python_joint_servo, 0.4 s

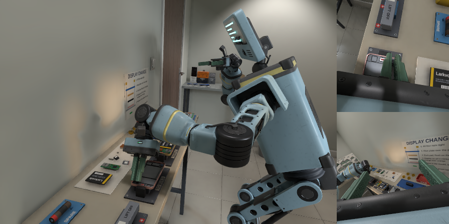R joints 91 23 -21 139 -119 75 35, 416 -36 369, 50 86 -7, 85 -51 -11, 110. L joints -8 83 38 106 -129 111 111, 335 672 56, -22 57 -79, 95 30 -5, 7. Torso joints 373. Base. Camera -43 1112 459, 50 -81 -30, -85 -53 4
right.servo_j([1.582, 0.405, -0.369, 2.434, -2.069, 1.301, 0.618])
right.gripper.move(0.110)
left.servo_j([-0.137, 1.442, 0.658, 1.850, -2.258, 1.933, 1.933])
left.gripper.move(0.007)
torso.move(0.373)
base.move(0.000, 0.000, 0.000)

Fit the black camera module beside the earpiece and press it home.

left.servo_j([-0.142, 1.442, 0.644, 1.848, -2.259, 1.916, 1.943])
left.gripper.move(0.005)
